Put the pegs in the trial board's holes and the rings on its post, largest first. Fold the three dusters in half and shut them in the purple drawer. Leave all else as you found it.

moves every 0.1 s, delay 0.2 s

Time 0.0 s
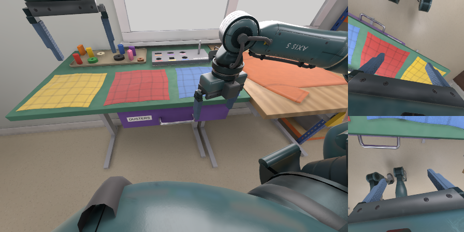C547 R533572318500600499593500537110e606528307 L450531329500600500407500462110e416490263 E478546

hold
R500498500 L500498500
R500493500e500493500 L500493500e500493500
R500486500e500485500 L500486500e500485500
R500479500e500479500 L500480500e500479500
R500475500e500477500 L500475500e501478500
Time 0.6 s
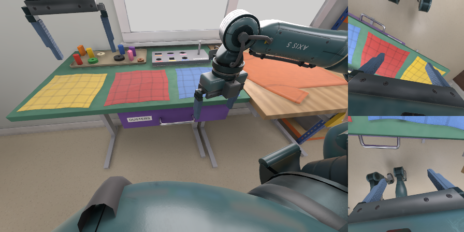C547 R533571318500600499593500537110e606529307 L450531329500600500407500462110e417490262 E478546

R500473500e499477500 L500473500e502477500
R500476500e499478500 L500476500e501478500
R500479500e500479500 L500478500e500479500
R500480500e500479500 L500479500e500479500
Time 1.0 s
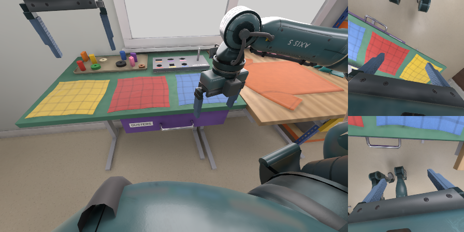C547 R533570318500600499593500537110e606528307 L450530329500600500407500462110e417490263 E478546

R500479500e500479500 L500479500e500479500
R500479500e500479500 L500480500e500479500
R500480500e500480500 L500480500e499479500
R500479500e500479500 L500479500e500478500
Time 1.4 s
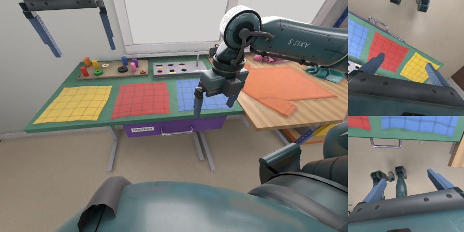C547 R533570318500600499593500537110e606528307 L450529329500600500407500462110e417490263 E478546

R500479500e500478500 L500479500e499478500
R500479500e500478500 L500479500e499478500
R500481500e501478500 L500481500e498478500
R500486500e501481499 L500486500e498482500
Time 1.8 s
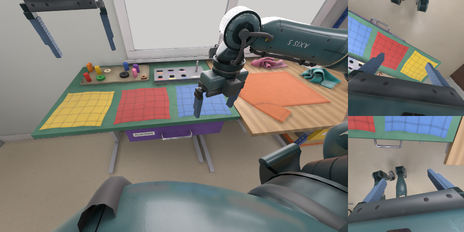C547 R533570318500600499593500537110e606528307 L450530329500600500407500462110e417490263 E478546

R500493500 L500493500e499490500
hold
hold
hold
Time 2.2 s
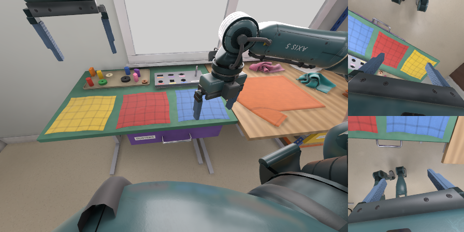C547 R533572318500600499593500537110e606528307 L450532329500600500407500462110e416490263 E478546

hold
L500500500500499500500
L499501500500498500500
L498502500500495500500
L498503499500492500496
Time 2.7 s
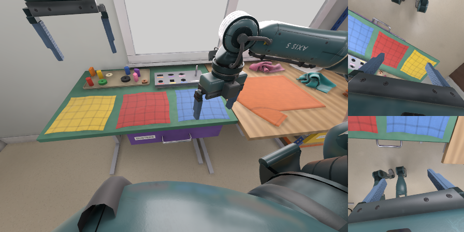C547 R533572318500600499593500537110e606527307 L450532329500600500408500462110e416490263 E478546

L497505499500488500500
L497507498500485500493
L496508498500483500500
L496508498500483500500
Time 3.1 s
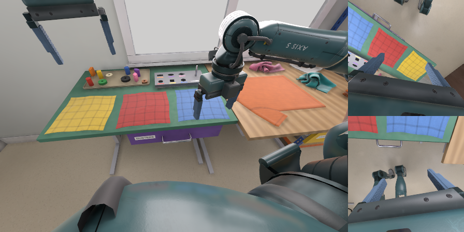C547 R533572318500600499593500537110e606527307 L449533329500600500414500449110e416490262 E478546

L495507499500482500492
L496507498500482500495
L496508498500482500500
L496508498500482500497e498496496
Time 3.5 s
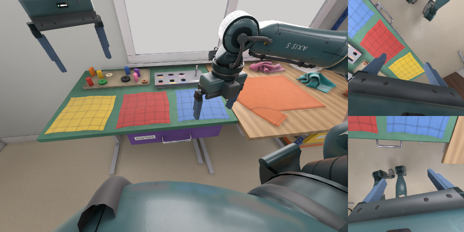C547 R533572318500600499593500537110e606527307 L447537328500600500429500429098e414490261 E478546

L496508499500482500500e499496496
L496507498500482500497e498497496
L496508498500483500500e497499496
L495508498500483500500e498498496
